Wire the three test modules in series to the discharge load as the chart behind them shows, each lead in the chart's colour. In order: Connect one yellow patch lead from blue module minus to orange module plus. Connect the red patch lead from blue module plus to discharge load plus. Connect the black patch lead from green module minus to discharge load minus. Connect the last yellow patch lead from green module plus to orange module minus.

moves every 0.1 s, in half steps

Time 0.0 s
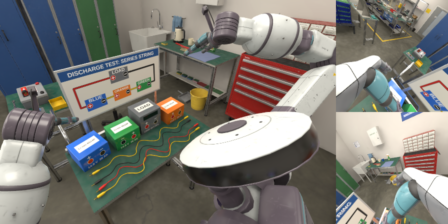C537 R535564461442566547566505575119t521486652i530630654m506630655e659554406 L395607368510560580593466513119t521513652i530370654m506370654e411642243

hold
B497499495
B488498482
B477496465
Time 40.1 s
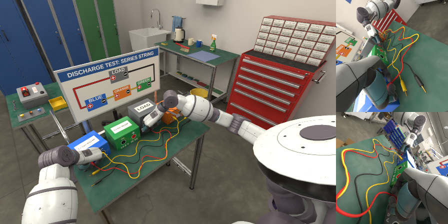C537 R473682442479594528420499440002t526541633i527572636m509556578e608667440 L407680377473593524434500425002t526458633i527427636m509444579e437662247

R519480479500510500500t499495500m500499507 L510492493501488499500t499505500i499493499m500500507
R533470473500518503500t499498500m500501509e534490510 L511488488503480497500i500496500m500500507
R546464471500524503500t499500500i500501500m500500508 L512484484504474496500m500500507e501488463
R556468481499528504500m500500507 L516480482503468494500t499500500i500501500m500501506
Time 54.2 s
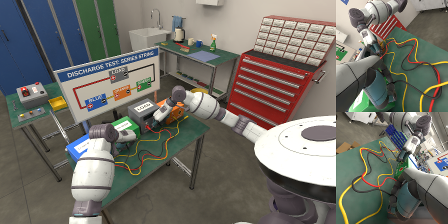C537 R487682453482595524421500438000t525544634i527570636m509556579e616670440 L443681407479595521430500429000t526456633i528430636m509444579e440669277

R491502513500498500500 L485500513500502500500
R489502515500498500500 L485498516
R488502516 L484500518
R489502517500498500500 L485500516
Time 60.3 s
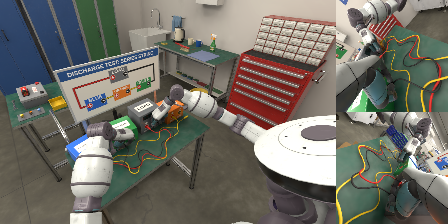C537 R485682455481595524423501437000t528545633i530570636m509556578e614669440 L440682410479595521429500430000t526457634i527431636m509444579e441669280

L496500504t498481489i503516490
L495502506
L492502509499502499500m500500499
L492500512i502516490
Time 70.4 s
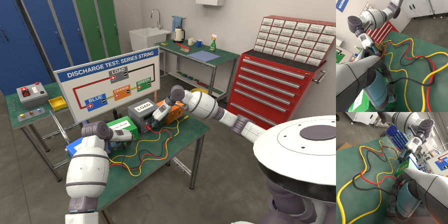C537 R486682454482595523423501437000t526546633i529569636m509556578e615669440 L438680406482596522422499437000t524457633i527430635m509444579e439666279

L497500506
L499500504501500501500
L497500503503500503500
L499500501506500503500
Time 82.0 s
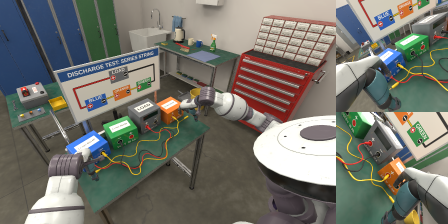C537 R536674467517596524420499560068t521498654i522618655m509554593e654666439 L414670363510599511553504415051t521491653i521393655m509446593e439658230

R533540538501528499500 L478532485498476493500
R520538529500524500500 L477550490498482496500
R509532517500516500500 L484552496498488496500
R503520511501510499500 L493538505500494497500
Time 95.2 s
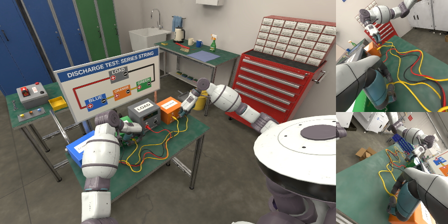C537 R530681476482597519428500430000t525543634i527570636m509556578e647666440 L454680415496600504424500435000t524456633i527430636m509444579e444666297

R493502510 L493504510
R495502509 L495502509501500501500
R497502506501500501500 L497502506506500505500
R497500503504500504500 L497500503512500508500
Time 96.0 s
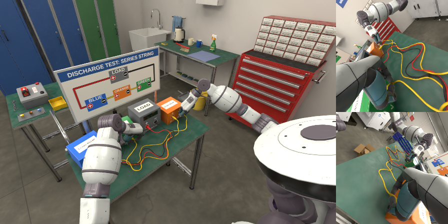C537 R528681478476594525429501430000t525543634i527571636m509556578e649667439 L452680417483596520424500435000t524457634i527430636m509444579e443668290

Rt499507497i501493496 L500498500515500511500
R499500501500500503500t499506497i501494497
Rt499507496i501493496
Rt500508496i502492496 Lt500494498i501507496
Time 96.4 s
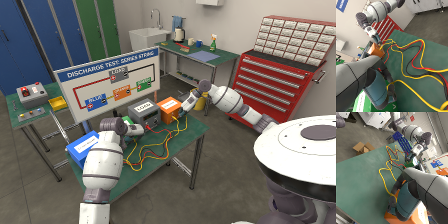C537 R528681478474593527429500430000t525543634i527571635m509556578e650668439 L452679418478594526424500435000t524457634i527430636m509444579e442669287

Rt500509495i502491495 Lt500493497i502508495
Rt500510495i502490495 Lt500492497
Lt500491496i502509494
Lt500493497i501507495
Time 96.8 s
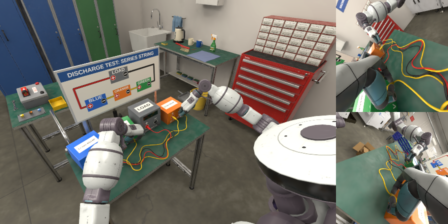C537 R528681478474593527429500430000t525543634i527570635m509556578e650668439 L452679418478594526424500435000t524457634i528430636m509444579e442669287

hold
Lt501492497i502508495
Lt501491496i502509494
hold
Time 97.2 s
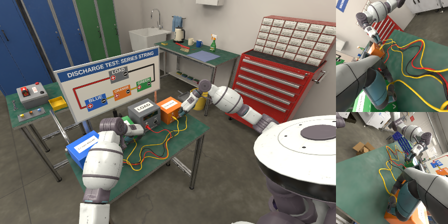C537 R528681478474593527429500430000t525543634i527570635m509556578e650668439 L452679418478594526424500435000t524457634i528430636m509444579e442669287

Lt500494497i501507496
Lt500495498i501506497
hold
hold
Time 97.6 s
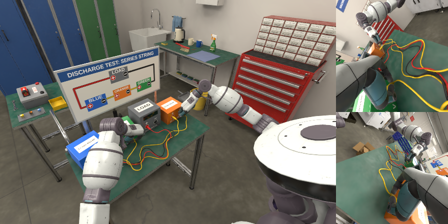C537 R528681478474593527429500430000t525543634i527570635m509556578e650668439 L452679418478594526424500435000t524457634i528430636m509444579e443669287

hold
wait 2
R499500501t500515493i503486492m500500501 L499502501501502501500t500493497i501507496
R497500503t500518491i503483490 L497504503503502503500t500491496i501509495
R495500506t500519490 L496504504503504503500t501490496i502510494
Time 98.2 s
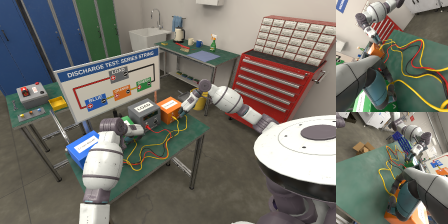C537 R528681479474593527429500430000t526543634i531570636m509556579e650668439 L452680418478594527424500435000t524457634i527430636m509444579e443669287

R492502506 L493502507503504503500t501488495i502511493
R489502509500498500500i501483489 L489502512t501487494i502513492
R488502510 L488502513t501485493i502514491
R488500513 L491502513501502499500t502483491i504516490
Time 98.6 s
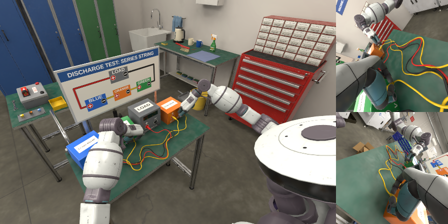C537 R527682480474593526429500429000t525543634i528570636m509556579e648668439 L451680419477593528422500437000t524457634i527430636m509444579e443669287

R486502515500498500500 L489502515t502481490i504517489
R485504516 L488504516500502500500
R485504516500498500500 L485504516
hold
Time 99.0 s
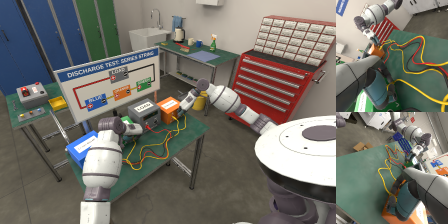C537 R525682481473593526430500428000t526543634i528570635m509556579e646668440 L450680420478593529421500438000t525457634i527430636m509444579e443669289

hold
hold
R496502507 L495504506
R499502501 L496502502
R501502499 L499502499
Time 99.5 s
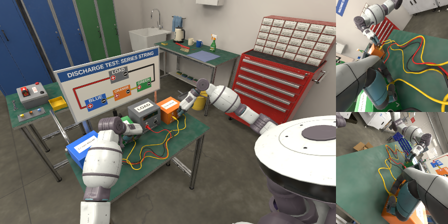C537 R525682481473593526430500428000t526543634i528570636m509556579e646668440 L450680420478593529421500438000t525457634i527430636m509444579e443669289

R503502497 L501502496
hold
Rt502519490i503483490m500500499
hold
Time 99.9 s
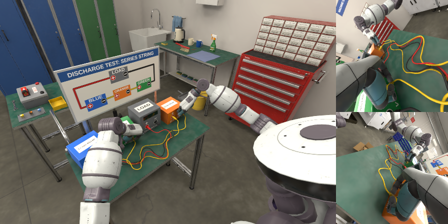C537 R526682481473593526430500428000t525543634i527570636m509556579e647668439 L450680420478593529422500438000t524456633i527430636m509444579e443669288

hold
Rt502515492i503487492 Lt502486493i503514492
R500500500t501505498i501495498 Lt501495498i501505498
Rt500499500i500501500 Lt500501500i500499500
R503500497 L503500497
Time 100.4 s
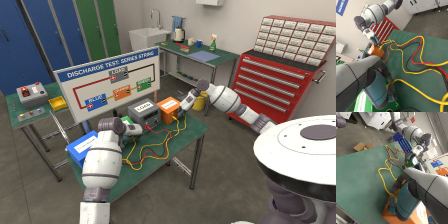C537 R526682481473593526430500428000t525543634i527570636m509556578e647668439 L450680420478593529422500438000t524456633i527430637m509444579e443669288

R504500496t500499500 L505500494t500501500
R507498493t500498500i500501500 L507498493t500501500i500499500
R511488488499504501500t500496500i499503500 L511488488500496500500t500504500i499497500
R516476485499508501500t500494499i499508499m500499505 L513474482501492499500t500507500i499492500m500501504
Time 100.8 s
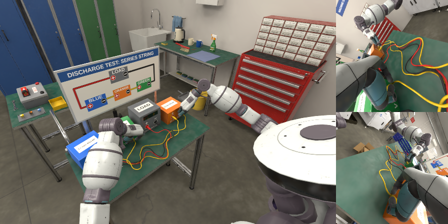C537 R527681479473593526429500429003t524541634i527572636m509556578e649668439 L451679418477593529422500437002t524458633i527428636m509444579e443670287

R523460478497510503500t500496499m500498509e538482500 L519458474503488497500t500506500i499493499m500502508
R533448473497514503500t500502499i500501499m500499510e548478498 L521448465501484496500t500499500i500499499m500502509
R543442474496518504500t500501500i500501500m500500509e556476495 L521442457501482496500t501500500i500499499m500501509
R549440477493520505500t500497500i500504500 L518440451504480496500t501503500i500496500m500500506
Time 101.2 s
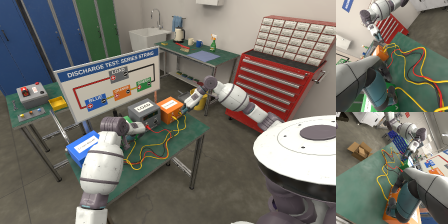C537 R534671474474593527422497437006t524539633i526577635m509554589e659664438 L455669411476593528430503429006t524462633i526423635m509446588e440668281

R553442484493524505500t500492501i499508500m500500504 L512444446504476493500t500508500i499492500m500499504
R558444491493526505500t500489501i499510500 L505446442504472493500t500510500i499490500
R563444493492528506500t500489501i498511500 L500444438504470493500t500510500i499489500e485478443
R565444495492528506500t499489505i498511505 L499444436504470493500t498511506i498489504
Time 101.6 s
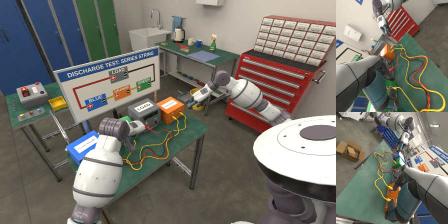C537 R546658472476593527412491453023t524528634i525588635m509554593e673657436 L457657399475593526445509417023t524472633i525412635m509445592e437664270

R559450498493524505500t497489511i497509510 L498448441504474493500t496511512i497489510m500500501
R549460497494518503500t496489515i497511516 L497458451503480494500t497511516i497491514
R535470500496514504500t498491513i498508513 L496470466501484496500t499507513i498495512
R524480500497510503500 L499480477500490497500t501503507
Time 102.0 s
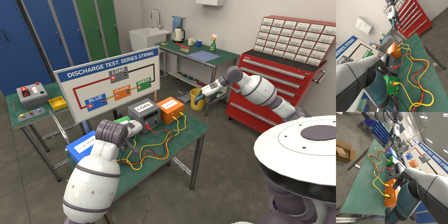C537 R557649471477593528406487467044t521514649i521603651m509554593e686649431 L457647388475594525460514409043t521485649i522399650m509445593e436661261

Rt501498503 L500490489t501501502i500498503
R503498500t500498501 L498496496500498500500t500501500
Rt500501500 Lt500500499i500498501
Rt500500499 Lt500502500
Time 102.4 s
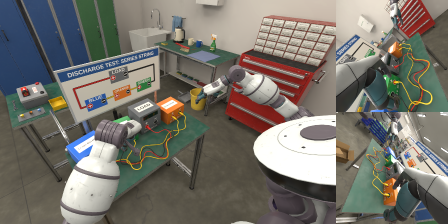C537 R558648471477593527406486469047t521512653i521603653m509554593e688648431 L456646387475594525462514408044t522486652i522397653m509445593e435660260

Rt500501500
hold
Rt499500500
hold
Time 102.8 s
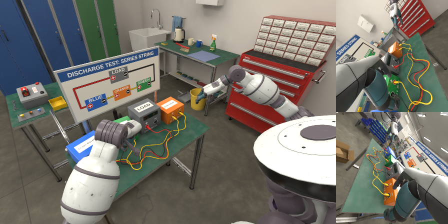C537 R558648471477593527406486469046t521513652i521603653m509554593e688648431 L457646387475594524462514408046t522488652i521397653m509445593e435660260

hold
hold
hold
hold
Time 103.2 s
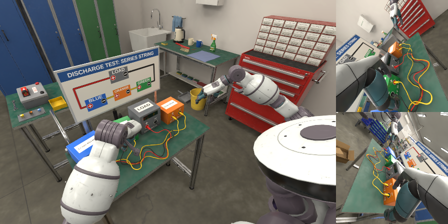C537 R558648471477593527406486469046t520513652i521603653m509554593e688648431 L456646387475594524462514408046t522488652i521397653m509445593e435660260

done
